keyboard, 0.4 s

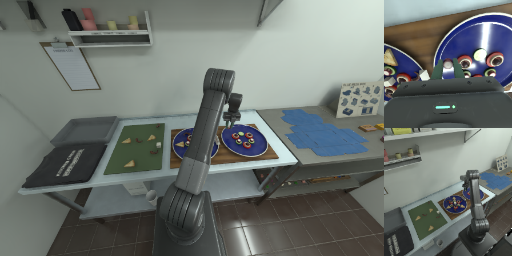R 271 626 705, 0 100 0, 100 0 4, 24. Base. Head -7 42. Camera 718, 0 67 74, 100 0 0

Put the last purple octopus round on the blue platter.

> d86 f6 s5 x2
